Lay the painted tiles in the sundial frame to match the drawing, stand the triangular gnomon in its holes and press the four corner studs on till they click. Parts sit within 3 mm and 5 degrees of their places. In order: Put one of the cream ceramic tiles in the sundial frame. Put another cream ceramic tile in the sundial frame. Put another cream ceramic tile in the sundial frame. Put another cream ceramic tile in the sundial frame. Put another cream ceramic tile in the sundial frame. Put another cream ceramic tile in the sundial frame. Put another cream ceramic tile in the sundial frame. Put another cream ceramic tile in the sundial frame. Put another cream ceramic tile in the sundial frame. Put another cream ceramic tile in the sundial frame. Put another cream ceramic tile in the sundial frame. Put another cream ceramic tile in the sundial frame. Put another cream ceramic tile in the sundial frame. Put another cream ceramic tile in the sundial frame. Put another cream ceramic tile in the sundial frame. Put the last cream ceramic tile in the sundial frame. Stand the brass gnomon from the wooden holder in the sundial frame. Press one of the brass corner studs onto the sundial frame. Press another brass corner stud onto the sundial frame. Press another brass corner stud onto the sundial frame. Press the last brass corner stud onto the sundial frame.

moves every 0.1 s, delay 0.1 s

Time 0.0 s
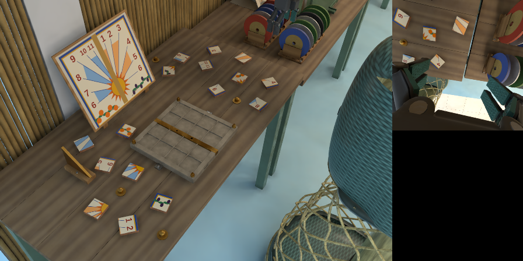C548 R586721590500600501565500576112e692608592

hold
R500500499 B500500502
B500500507
B500500514
B500500522
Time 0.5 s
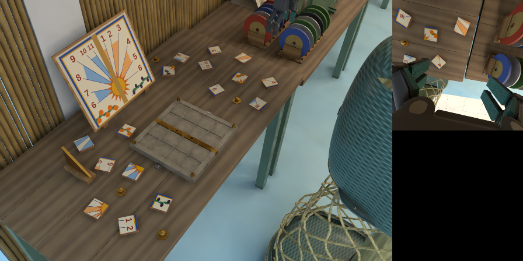C548 R584721589500600501564500577112e691608592

R498500499 B500500529
B500500536
B499500543
B499500549
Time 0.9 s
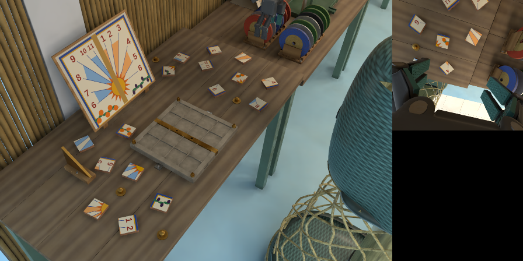C548 R569721581500600500556500583112e677608595

B500500554
B500500559
R499500499 B500500564
B500500569
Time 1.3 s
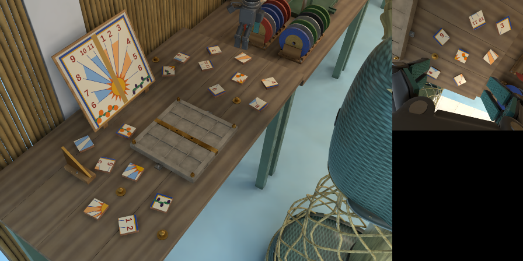C548 R546721564500600500541500591112e652608596

R499499499 B499500573
B499500577
B500500579
R500500499 B500500580
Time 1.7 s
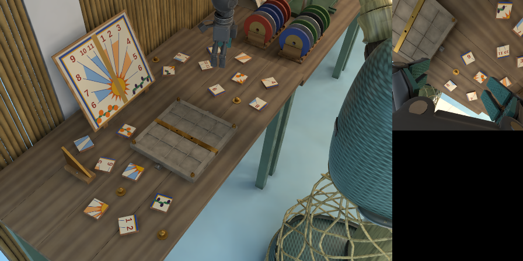C548 R521721536500600500519500598112e617608591

B499500582
B499500583
B500500583
B500500582
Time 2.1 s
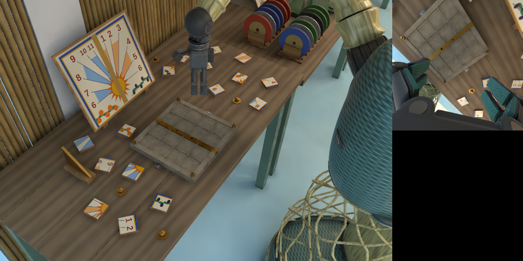C548 R501721499500600500494500600112e580608577

R500500499 B500500581
B500500579
B499500577
B499500574
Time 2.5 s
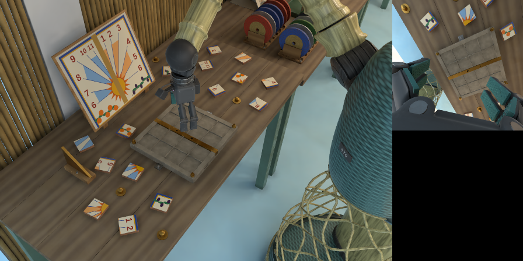C548 R491721459500600500470500595112e549608554

B500500570
B500500566
B500500561
R501499501 B500500556
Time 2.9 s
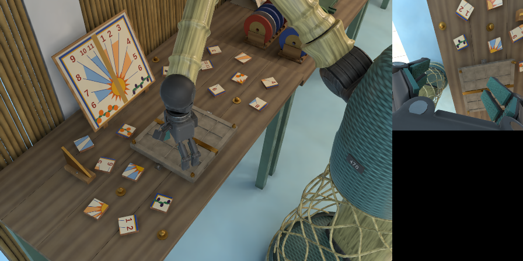C548 R490721424500600500451500587112e526608528

R501499501 B499500551
B499500544
B500500537
R500500501 B500500531
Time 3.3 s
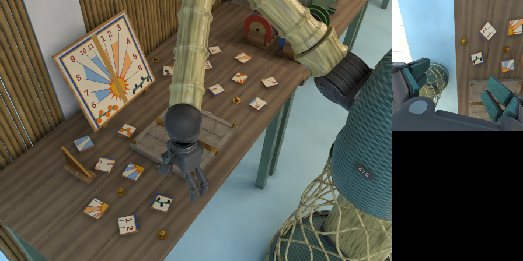C548 R495721400499600500438499579112e514608507

B500500524
B500500517
R500499501 B500500510
B502500503
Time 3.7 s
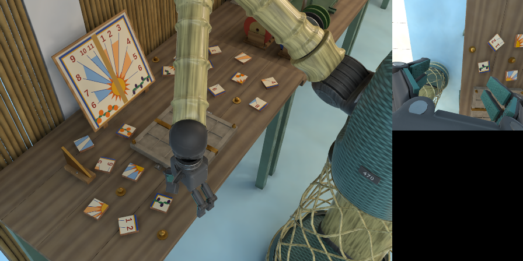C548 R498721390499600500433500574112e510608496

B509500500
B519500499
B531500499
B541500499
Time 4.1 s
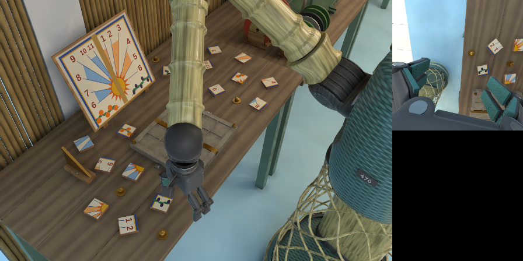C548 R493721386499600500433500574112e506608492

B550500499
B557500499
B561500500
B563500500
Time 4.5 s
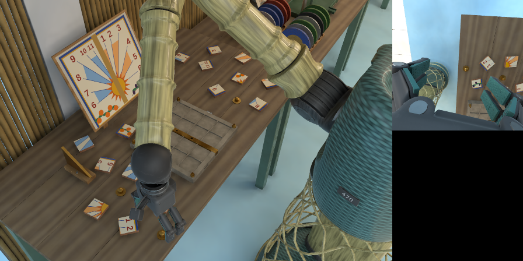C548 R476721371499600500433500574112e490608479

B563500500
B561500500
B557500500
R501500500 B550500500
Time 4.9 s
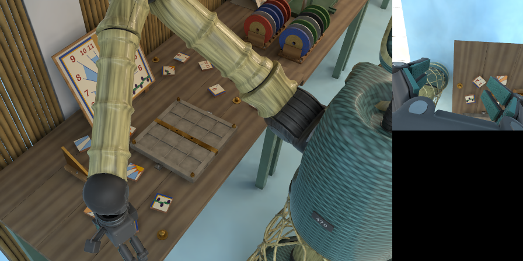C548 R456721352499600500433500574112e470608460

B541500500
B530500500
B518500500
B508500499
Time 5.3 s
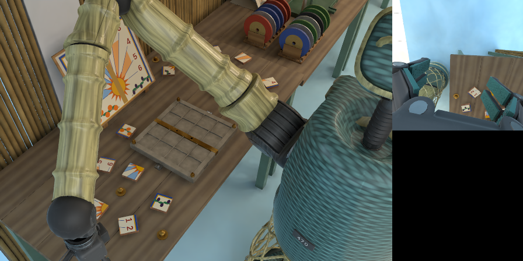C548 R444721342500600500433500574112e456608448

B502500496
B499500490
B499500483
B500500476
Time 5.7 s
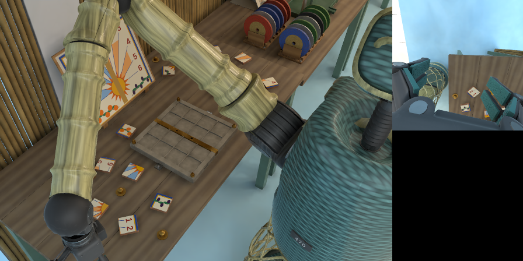C548 R442721345499600500435500576112e456608449

R500500501 B499500469
B499500462
B500500456
B500500450
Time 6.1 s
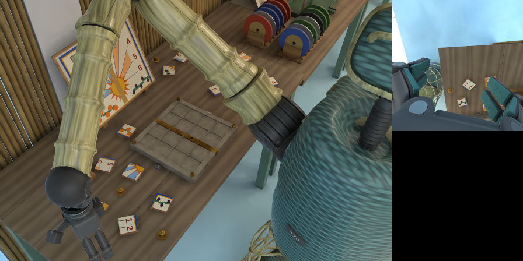C548 R438721361499600500443500582112e462608463

R500500500 B500500444
B500500439
R501499501 B500500435
B500500431
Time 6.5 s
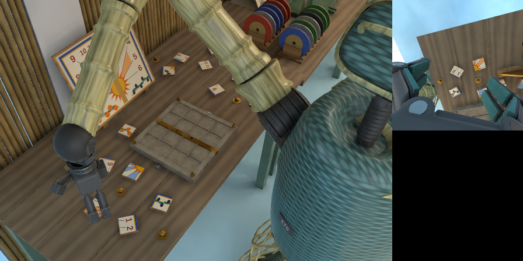C548 R436721391500600500458500591112e476608485

B500500427
B500500424
B500500420
R501499500 B500500419
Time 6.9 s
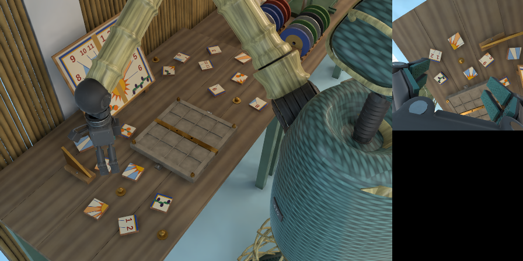C548 R440721428500600500480500598112e500608511

B500500418
B500500417
B500500416
B500500417
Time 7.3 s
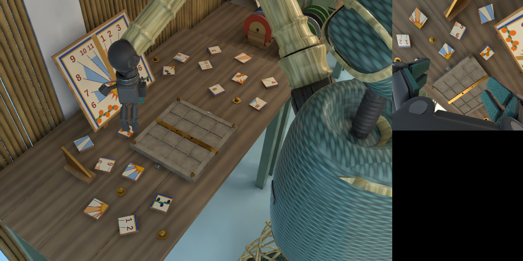C548 R455721468500600500505500600112e534608533

R500500500 B500500417
B500500419
B500500422
B500500424
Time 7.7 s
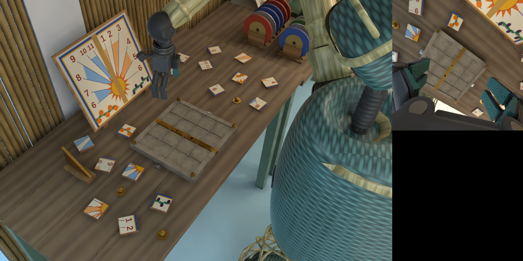C548 R479721502500600500530500596112e572608545

B500500427
B500500432
B500500436
R499499498 B500500440
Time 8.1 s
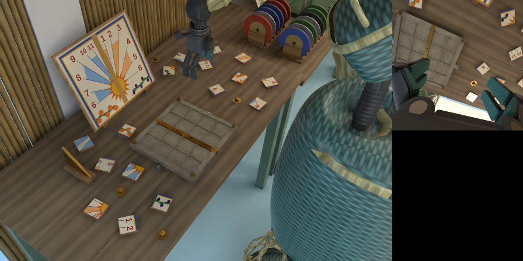C548 R506721526500600500550500587112e607608548

B500500445
B500500451
B500500457
B500500464
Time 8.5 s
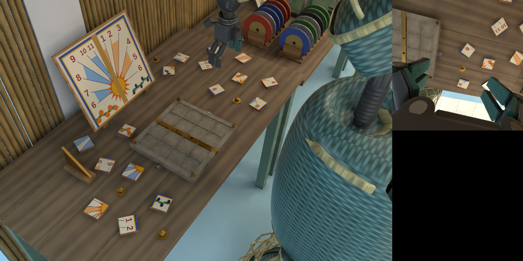C548 R530721540500600500563500578112e634608545

R499500499 B500500470
R498500499 B500500477
B500500484
R498500499 B500500491
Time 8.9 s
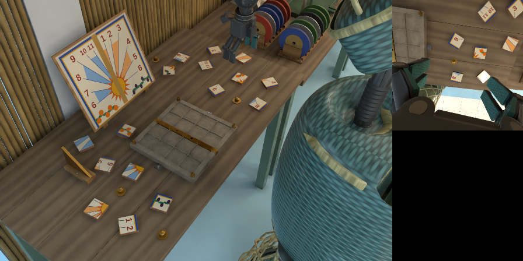C548 R542721545500600501569500572112e648608541

hold
hold
hold
R501507507500498500500
